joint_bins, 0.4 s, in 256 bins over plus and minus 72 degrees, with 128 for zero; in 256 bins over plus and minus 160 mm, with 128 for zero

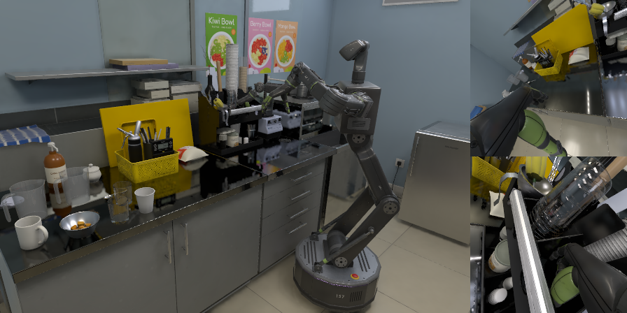R joints 80 45 -70 50 74 -53 -6, 689 -418 229, 9 -10 -99, 99 15 7, 60, tips 15 -6 124, 15 95 125, 6 44 66, -10 41 60, -22 41 54. L joints 108 62 -78 125 80 -91 62, 427 227 391, 0 0 -100, -100 0 0, 96, tips 15 12 123, 21 -106 124, 4 -106 125, -13 -107 122, -28 -104 102. Torso joints 479. Base. Camera 371 1801 707, 15 -93 -33, -99 -17 2

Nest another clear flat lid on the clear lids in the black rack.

128 128 128 129 128 128 128 172 128 120 126 128 136 127 128 128 128 128 128 128 128 128 128 128 128 128 128 128 128 128 255 128 128 128 128 128 128 128 128 128 128 128 128 128 128 128 128 128 128 128
